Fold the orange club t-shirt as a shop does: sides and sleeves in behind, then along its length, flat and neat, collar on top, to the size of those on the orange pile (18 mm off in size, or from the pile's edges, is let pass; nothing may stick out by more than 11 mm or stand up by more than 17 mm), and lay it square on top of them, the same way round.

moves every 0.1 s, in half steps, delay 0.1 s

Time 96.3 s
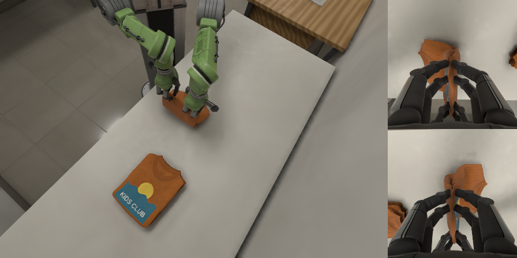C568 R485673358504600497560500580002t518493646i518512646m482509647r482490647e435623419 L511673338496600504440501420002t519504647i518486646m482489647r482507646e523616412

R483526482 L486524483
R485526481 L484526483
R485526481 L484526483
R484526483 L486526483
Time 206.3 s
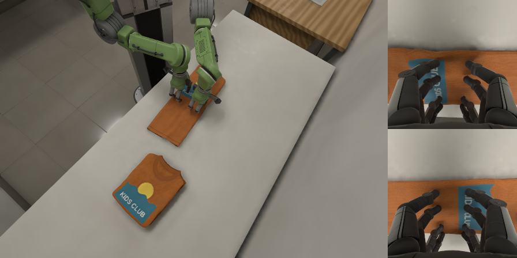C568 R499698376505600497555500583048t518468646i518532646m482532646r482469646e427637412 L521699361495600504444500417048t518532647i518468646m482468647r482532647e517631436

R499508502 L499508502
hold
R499502502
hold
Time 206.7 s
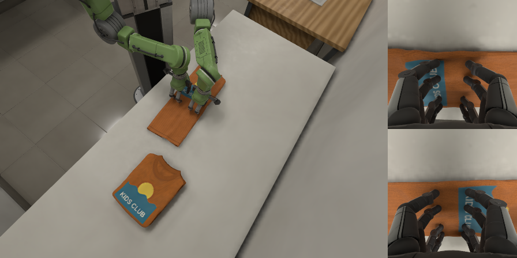C568 R499700376505600497555500583048t518468646i518532646m482532646r482469646e426638413 L521700361495600503444500417048t518532647i518468646m482468647r482532647e517631436

R499500502500502500500
hold
hold
L500500500
R500502500 L499506502
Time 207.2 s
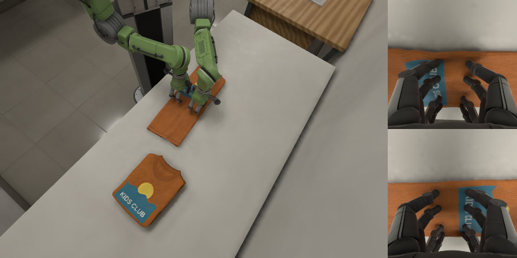C568 R499700376505600497556500583048t518468646i518532646m482532646r482469646e426638413 L521700361495600503444500417048t518532647i518468646m482468647r482532647e517631436

R502506501 L499510502
R501506503 L499512502
R499504502 L499510502
L498510503
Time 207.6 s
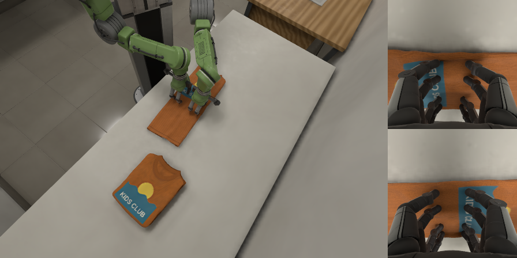C568 R499701376505600497556500583048t518468646i518532646m482532646r482469646e427638412 L521702361495600503444500417048t518532647i518468646m482468647r482532647e517631436

L498508503
R500502500 L500506504
Li500501501
R500502500 Lt500501500
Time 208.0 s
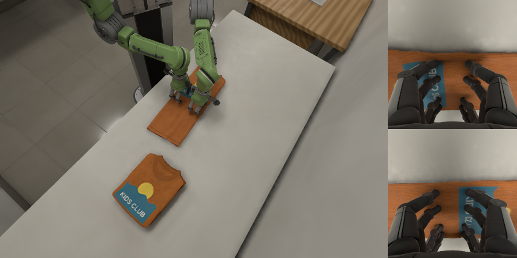C568 R499701376505600497556500583048t518468646i518532646m482532646r482469646e427638412 L521702361495600503444500417048t518532646i518468646m482468647r482532647e517631436

R501502503
R501502503
R500502500t501500500 L499504502
Ri500500501 Li500500501
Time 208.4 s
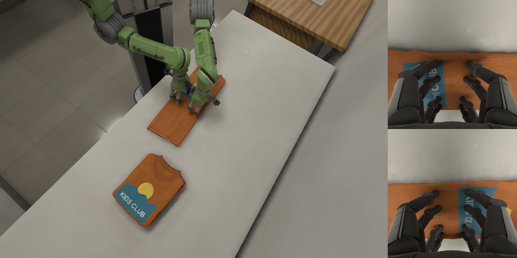C568 R499702376505600497556500583048t519468646i518532646m482532646r482469646e427638412 L520702361495600503444500417048t518532646i518468646m482468647r482532647e517631436

Lt500501501
R499502502
hold
Rt500502500i500498500m500498500r500502500 Lt500498500i500502501m500503500r500498500
Rt500504500i500495500m500496500r500504500 Lt500495500i500505500m500505500r500495500
R500504500t500504500m500496500r500504500 L500506504t500494500m500505500
Rt500504500i500495500m500496500r500505500 Lt500494500i500505500m500505500r500495500
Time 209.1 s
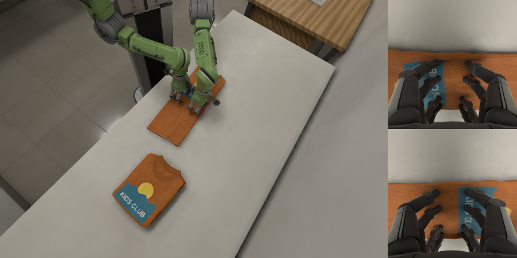C568 R499702376505600497556500583043t519470646i518530647m482529646r482471646e427638412 L520701361495600503444500417044t518529647i518469647m482471647r482529647e517631436

R497504501t500504500i500495500m500496500r500504500 Lt500494500i500505500m500505500r500495500
Rt500504500i500495500m500496500r500504500 Lt500494500i500505500m500505500r500495500
Rt500504500i500495500m500496500r500504500 Lt500494500i500505500m500505500r500495500
Rt500504500i500495500m500496500r500504500 Lt500494500i500505500m500505500r500495500
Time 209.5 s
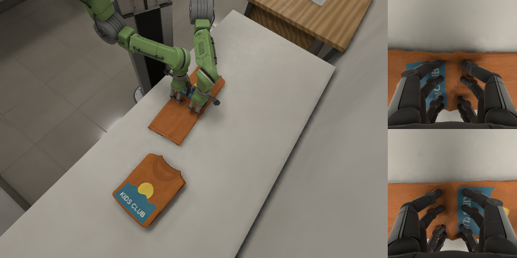C568 R499702376505600497556500583034t519475646i518525646m482525646r482475646e427638412 L521701361495600503444500417032t518522647i518474646m482476647r482523647e517631436

Rt500504500i500496500m500496500r500504500 Lt500494500m500505500r500495500
R499506502t500504500i500496500m500496500r500504500 L500504504t500494500i500504500m500505500r500495500
Rt500504500i500496500m500496500r500504500 Lt500495500i500504500m500505500r500495500
R499504502t500504500i500496500m500496500r500504500 Lt500495500i500504500m500505500r500495500
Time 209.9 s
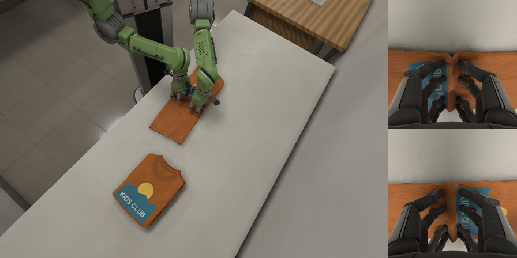C568 R499702376505600497556500583025t519479646i518520646m482520646r482480646e427638412 L520701361495600503444500417021t518515647i518478646m482482647r482518647e517631436

R497504501m500496500r500504500 L499506502t500495500i500504501m500506500r500495500
Rt500504500i500496500m500496500r500504500 Lt500495500i500504501m500506500r500495500
Rm500496500r500504500 L500506504t500495500i500505500m500506500r500495500
Rt500504500i500496500m500496500r500504500 Lt500494500i500506500m500506500r500494500
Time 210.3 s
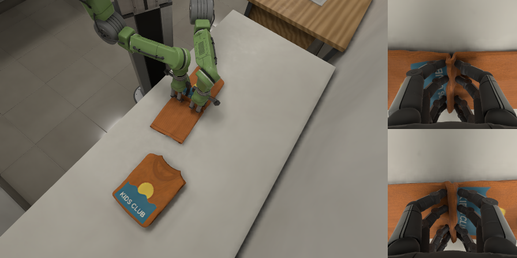C568 R499702376505600497556500583017t519484646i518517646m482516646r482484646e427638412 L520701361495600503444500417013t518510647i518481647m482487647r482513647e517631436

Rm500496500r500505500 L500506504t500494500i500506500m500507500r500494500
Rt499504501i500497501m500496500r500505500 Lt500494499i500506500m500507499r500493499
Ri500497501m500495500r500505500 Lt500499499i500502499m500509498r500492499
Rt500504500i500496500m500495500r500506500 Lm500505498r500491499
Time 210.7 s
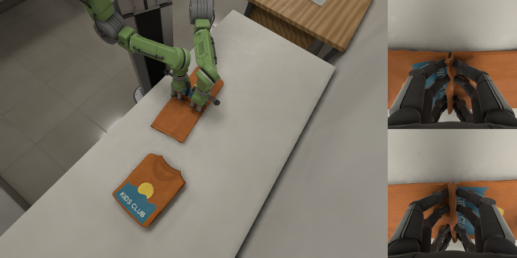C568 R499702376505600497556500583011t518487647i518514646m482513647r482488647e427638412 L520701361495600503444500417007t518506648i518483648m482490649r482510648e517631436

Rt500505500i500495500m500494500r500506500 L500506504t500492497i500510497m500511495r500490495
Rt500506500i500495500m500493499r500508499 Lt500482492i500524490m500526486r500476486
Rt500501500i500494500m500495499r500506499 Lt500474485i500536480m500538475r500464475
Rt500506497i500492497m500490496r500511495 Lt501472482i500539476m500541471r500461472
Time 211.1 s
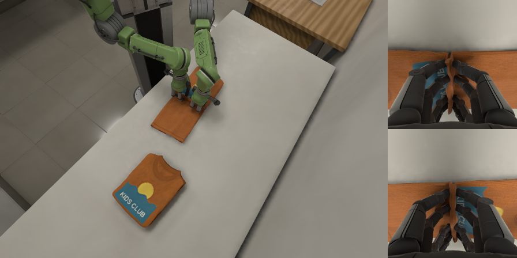C568 R499701376505600497556500583006t518490647i518511647m482512648r482490649e427638412 L520701361495600503444500417004t518505647i518485646m482490648r482508647e517631436

R499506502t500517491i500477488m500475487r500526486 L500506504m500541472
R497504501t500526486i500466479m500463477r500538476
Rt500528483i500462475m500460473r500541471 L499506502
hold
R498504503i500463476m500460474 L500506504i500539477
R499506502r500540472
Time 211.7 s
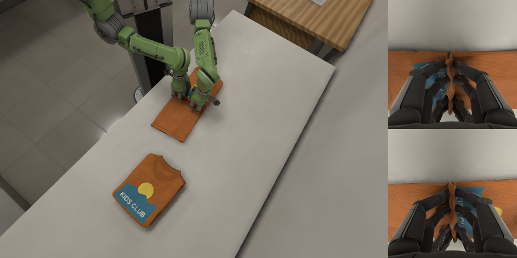C568 R499702376505600496556500583003t518491646i518510646m482510647r482491648e427638412 L520701361495600503444500417004t518504647i518485646m482491648r482508647e517631436

Rt500527484
hold
hold
hold
L500508504
R499504502
hold
L500506504
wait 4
R499506502
hold
hold
R497504501
L500508504
hold
L500506504
R499506502
hold
hold
R499500502 L500502504
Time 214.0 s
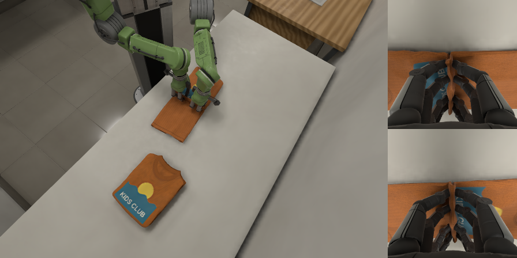C568 R499702376505600497556500583003t518491646i518510646m482510647r482491648e427638412 L520701361495600503444500417004t518504647i518485646m482491648r482508647e517631436

R497494501 L500494504
R497486501 L501488503
R499480502 L501482503
R499478502498498499500 L499478502
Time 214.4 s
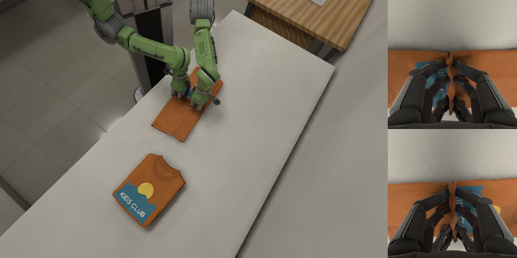C568 R499699376505600497556500583003t518491646i518510646m482510647r482491648e427638412 L521699361495600503444500417004t518505647i518485646m482491648r482508647e517631436

R499478502 L499478502502500501500
R499480502 L499480502
R499486502 L501486503
R499492502 L499492502
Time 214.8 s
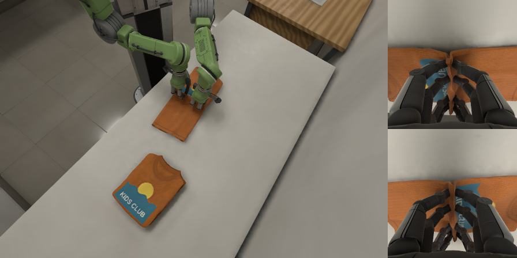C568 R499695376506600496555500583003t518491646i518510646m482510647r482491648e426637413 L521695362494600504444500417004t518504647i518485646m482491648r482508647e517630436

L500496500
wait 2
Lt500473483m500540473r500462474
Rt500516491i500475485m500473484r500528483 Lt500485490i500527486m500528483r500474483
Rt500490499i500504497m500503497r500497496 Lt500512499i500500498m500497497r500505497
